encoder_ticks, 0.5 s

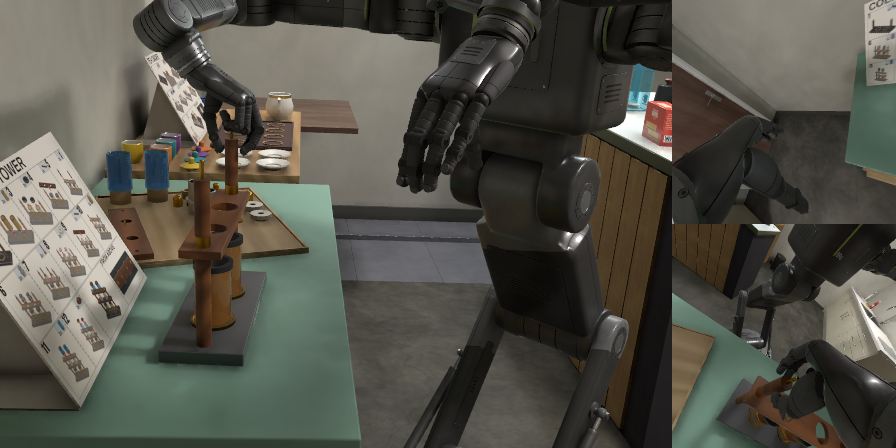R joints 93 62 -99 89 127 -96 -109, 374 -323 256, 0 1 -100, -71 71 1, 27, tips 15 26 124, 23 68 125, 6 68 125, -10 41 66, -22 39 59. L joints 114 49 -110 109 71 -66 66, 511 199 345, 0 0 -100, -100 0 0, 96, tips 15 12 123, 21 -106 124, 4 -106 125, -13 -107 122, -28 -104 102. Torso joints 378. Base. Camera 1139 632 528, -70 -65 -31, -69 72 4
3106,2757,922,3062,3492,961,813,27,15,26,124,23,68,125,6,68,125,-10,41,66,-22,39,59,3346,2602,801,3288,2853,1301,2800,96,15,12,123,21,-106,124,4,-106,125,-13,-107,122,-28,-104,102,378,0,0,2048

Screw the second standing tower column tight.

3104,2755,922,3061,3491,963,813,20,15,31,124,23,63,125,7,63,125,-10,41,65,-22,39,59,3345,2601,801,3287,2853,1301,2799,96,15,12,123,21,-106,124,4,-106,125,-13,-107,122,-28,-104,102,378,0,0,2048
